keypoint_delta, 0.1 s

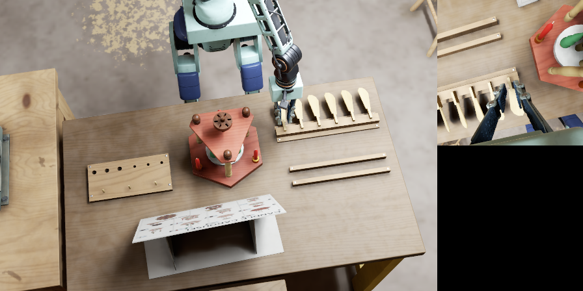R 145 1666 882, 3 99 -17, -99 0 -14, 21. Base. Camera 1747, -4 90 43, 100 4 0

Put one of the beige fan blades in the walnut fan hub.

R500509499501500500501500500
